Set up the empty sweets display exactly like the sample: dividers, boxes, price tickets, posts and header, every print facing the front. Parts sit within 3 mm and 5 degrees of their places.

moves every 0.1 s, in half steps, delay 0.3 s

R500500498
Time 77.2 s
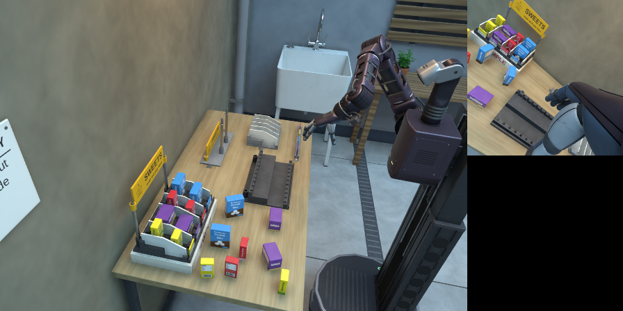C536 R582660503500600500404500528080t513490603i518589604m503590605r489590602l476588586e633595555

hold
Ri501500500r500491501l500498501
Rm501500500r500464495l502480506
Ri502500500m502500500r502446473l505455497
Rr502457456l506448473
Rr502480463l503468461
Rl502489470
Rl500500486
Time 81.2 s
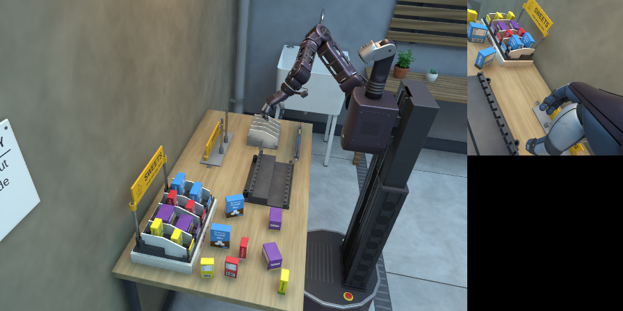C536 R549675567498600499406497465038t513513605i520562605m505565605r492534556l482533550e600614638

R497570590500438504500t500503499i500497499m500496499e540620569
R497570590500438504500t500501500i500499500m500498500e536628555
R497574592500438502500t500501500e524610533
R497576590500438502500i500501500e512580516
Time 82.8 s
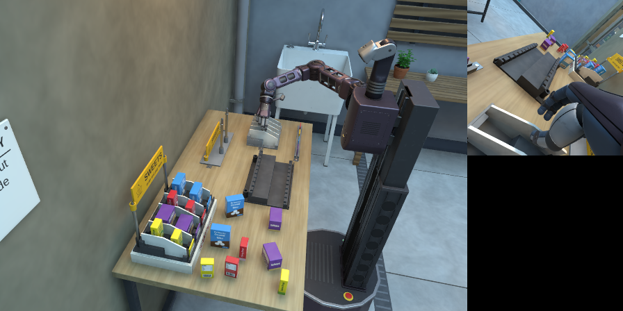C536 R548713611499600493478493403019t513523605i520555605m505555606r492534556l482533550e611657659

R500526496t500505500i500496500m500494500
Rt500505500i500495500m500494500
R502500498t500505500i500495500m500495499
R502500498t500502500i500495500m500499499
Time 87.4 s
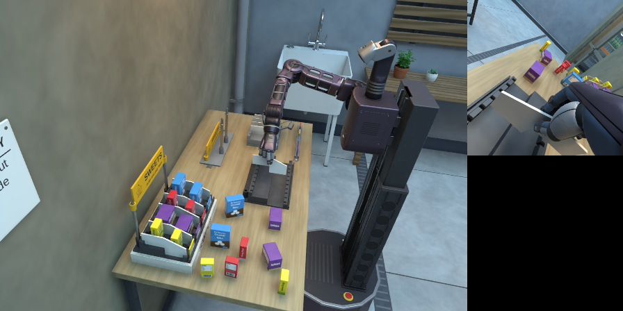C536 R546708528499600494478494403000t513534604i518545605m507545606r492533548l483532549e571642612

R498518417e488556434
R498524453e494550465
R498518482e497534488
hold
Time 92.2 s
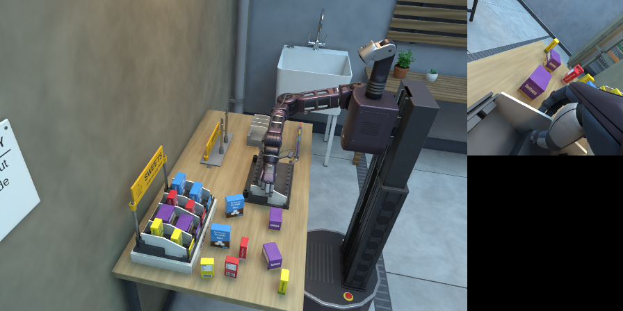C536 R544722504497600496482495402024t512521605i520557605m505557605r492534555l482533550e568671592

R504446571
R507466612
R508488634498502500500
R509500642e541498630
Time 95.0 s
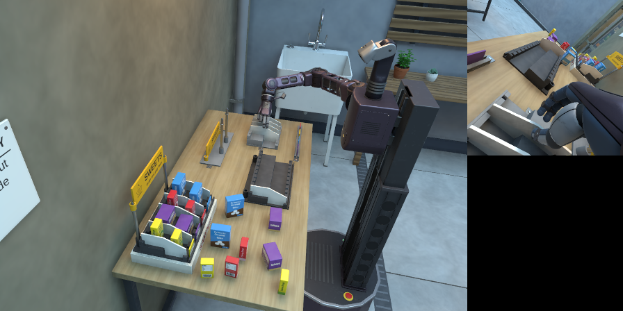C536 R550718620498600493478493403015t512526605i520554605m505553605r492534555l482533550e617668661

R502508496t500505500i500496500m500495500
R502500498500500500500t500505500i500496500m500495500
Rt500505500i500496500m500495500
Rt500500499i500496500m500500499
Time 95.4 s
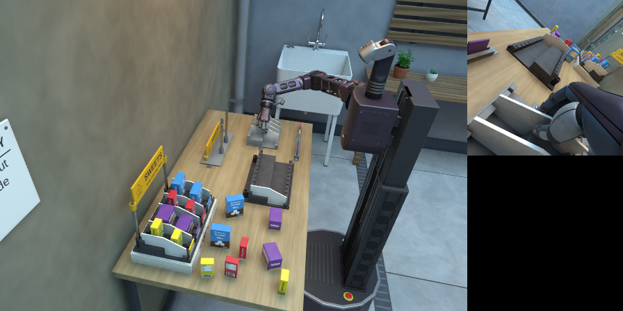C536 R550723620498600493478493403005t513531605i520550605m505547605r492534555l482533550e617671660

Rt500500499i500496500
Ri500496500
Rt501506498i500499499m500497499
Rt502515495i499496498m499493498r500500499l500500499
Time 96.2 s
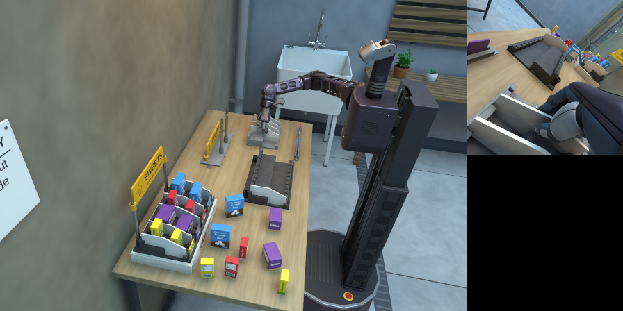C536 R550723620498600493478493403000t513534604i520546605m505545605r492534554l482533549e617671660

R500498496r500500498
Rt503522490r500500498l500500498
R500498496
Rr500500498l500501498
hold
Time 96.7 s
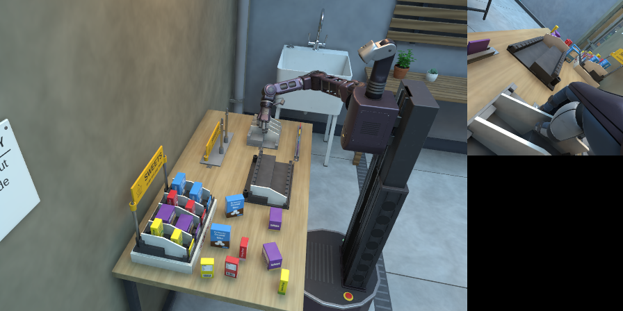C536 R550723620498600493478493403000t512534604i519545605m505545605r492534551l482533546e617671660

hold
Rr499501499l501499503
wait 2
Rr500500499l501499502
hold
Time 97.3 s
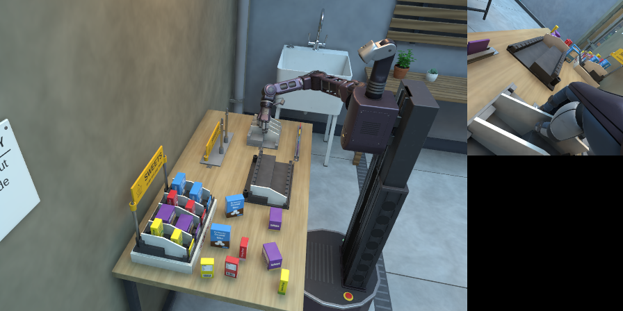C536 R550723620498600493478493403000t512534604i519545605m505545605r492534549l483533545e617671660

Rl502499502
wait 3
R500480496
R500460496
R500442496
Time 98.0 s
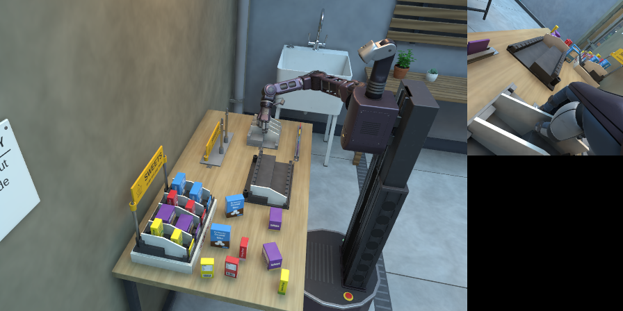C536 R550723620498600493478493403000t512534604i519545605m505545605r492534548l484532549e617671660

R501436492
R501438462e492474501
R501446426
R501468393
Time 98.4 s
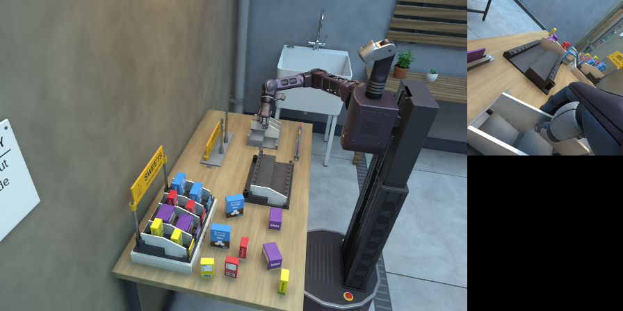C536 R550713619498600493478493403000t513534604i519545605m505545605r492534548l484532549e617667661

R501488375
R502502367
R502504365e434500462
R502504365
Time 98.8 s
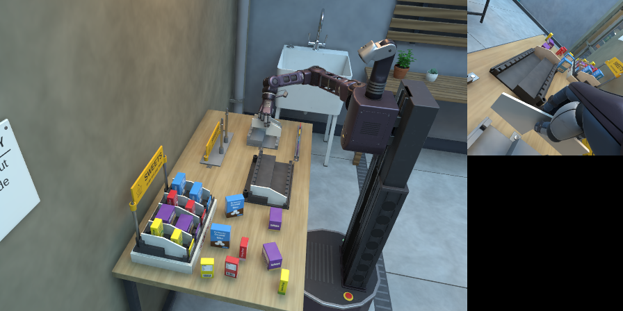C536 R550706601498600494478493403000t513534604i519546605m505545605r492534548l484532549e610665658

R500502367
R500502367
R500502367
R502504367e425500416
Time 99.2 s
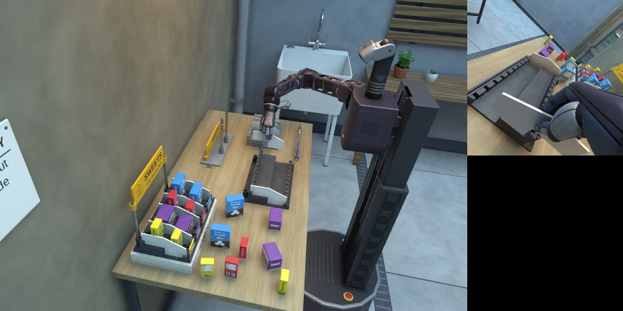C536 R550707574498600494478493403000t513534604i519546605m505545605r492534548l484532549e596666649

R502502365e428494409
R502502365500500500500
R502504367
R501506377
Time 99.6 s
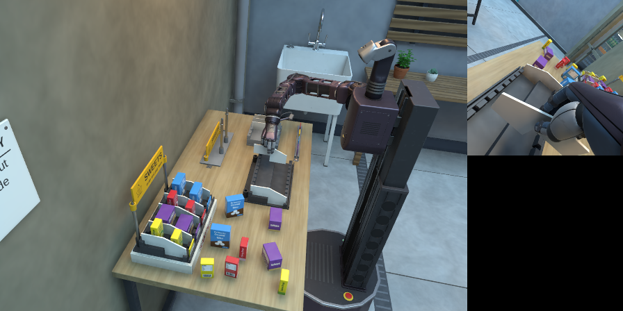C536 R549708547499600493478493403000t513534604i519546605m505545605r492534548l484532549e581666633

R501508391
R501516424
R501524456
R500518484
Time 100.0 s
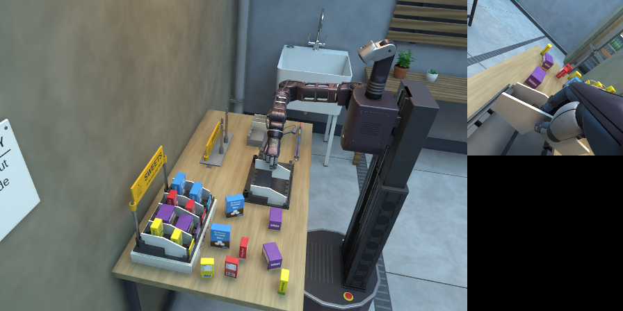C536 R549709522499600494478494403000t513534604i519546605m505545605r492534548l484532549e570667612

R500508496
hold
hold
hold
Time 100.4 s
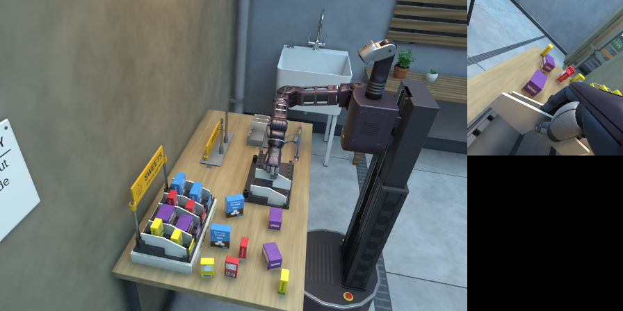C536 R549713516499600493478493403000t513534604i519546605m505545605r492534548l484532549e569669606

R498506502498494500500
R496512503496492502500
R494518503496494502500
R496518502
R496516500500498500500e500502498
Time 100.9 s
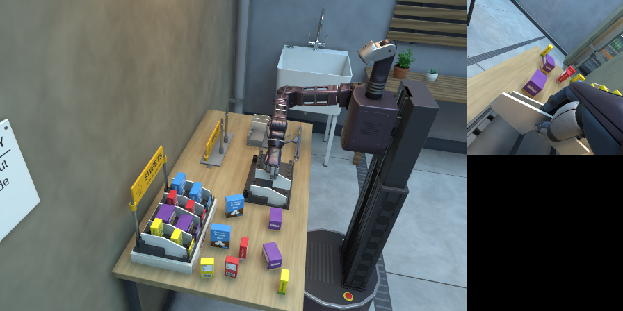C536 R549714517499600492480492402000t513534604i519546605m505545605r492534548l484532549e570670607

R494512499
R496514500
R500518500
R502522498
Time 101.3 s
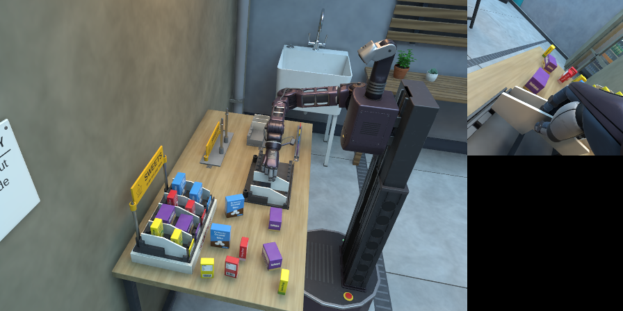C536 R547717517498600491483491402000t513534604i519546605m505545605r492534548l484532549e570672607

R502524498
R502520498
R502516498
hold
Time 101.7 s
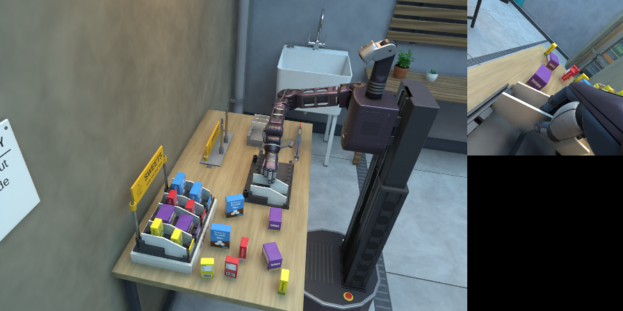C536 R547721517498600491483491402000t513534604i519546605m505545605r492534548l484532549e571674607

hold
hold
hold
hold
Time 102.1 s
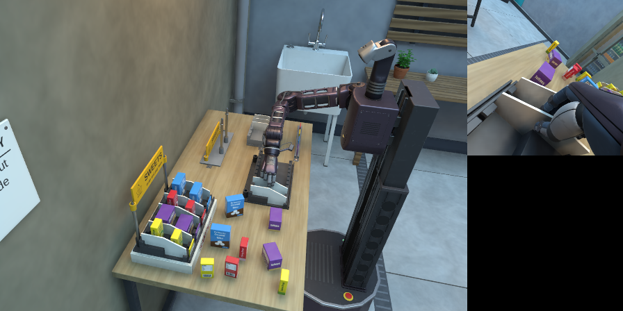C536 R547723517498600491483491402000t513534604i519546605m505545605r492534548l484532549e571675607

R502502500
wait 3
Rt501511496i499494498m500494497l500499501
Rt501500500i500499500m500499500l500500501
Rt500498500i500502500m500502500l500501500
Rt500496500i500504500m500504500l500501499
Rt500490500i501511500m500511500r500500502l500501500
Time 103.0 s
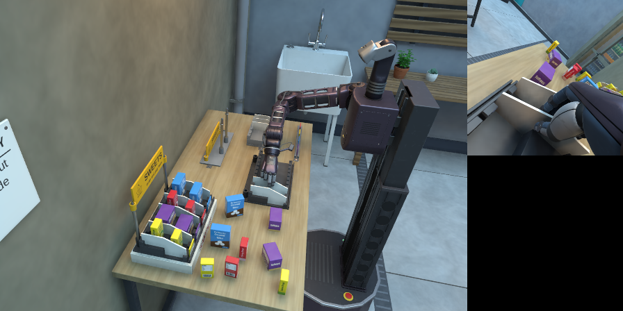C536 R547724517498600491483491402000t513533604i519546605m506545605r492534548l483531549e571676607

Rt500488500i500512500m500512500r500499503
R500498498t500492500i500507500m500508500
Ri500502500r500500505l500501501
Rr500500504
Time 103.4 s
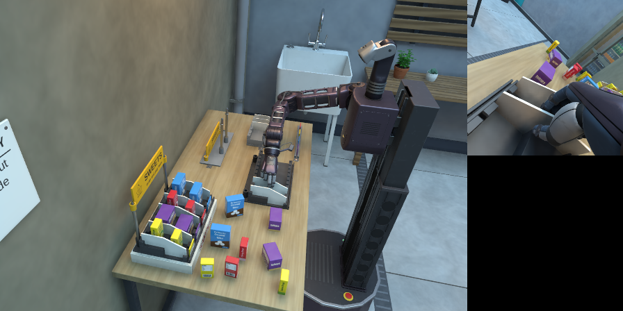C536 R547724517498600491483491402018t513524605i520555605m505555605r492534550l483532549e571676607

hold
Rr500500502
R502498498
R502486498
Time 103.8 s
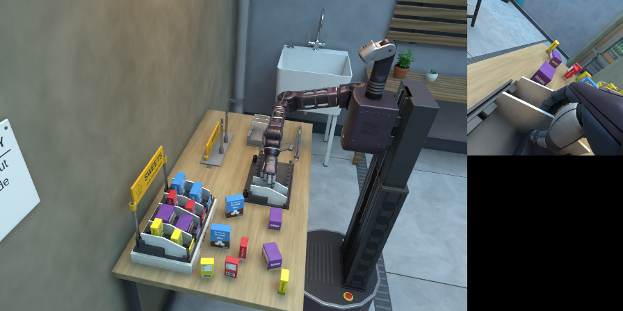C536 R547724517498600491483491402024t513521604i520557605m505558605r492534554l483533550e571676607

R502466498
R502448500
R502436500
R501436522
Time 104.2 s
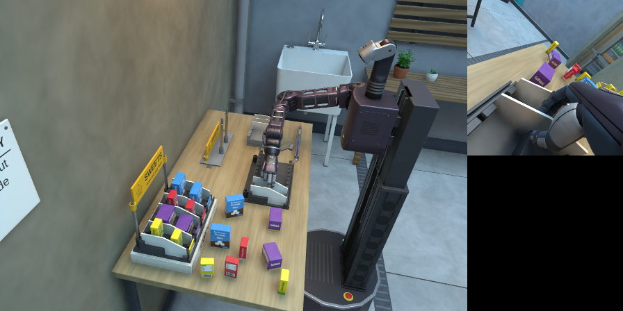C536 R547721517498600491483491402024t513521604i520557605m505558605r492534555l483533550e571674607

R503444563
R506464603502502498500e529474594
R507486628e545486610
R508500638e559494614
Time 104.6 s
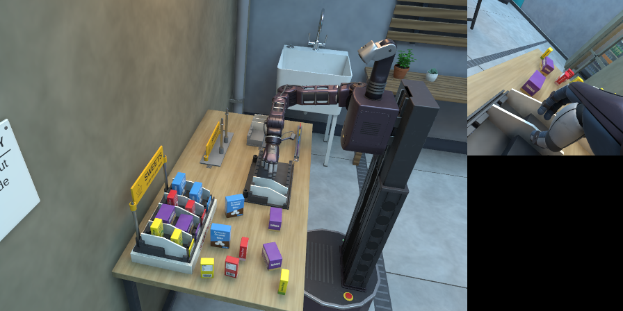C536 R547708523498600491483491402024t513521604i520557605m505558605r492534555l483533550e571667613

R507506642502502500500
R507506640
R508506638
R506506638502502498500
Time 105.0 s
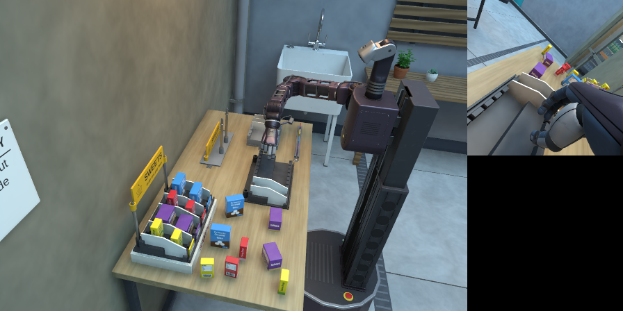C536 R549707550498600492481492402024t513521604i520557605m505558605r492534555l483533550e582665635

R506506638
R507506640e585496561
R507506640e581494550
R505506640502502498500e570492539
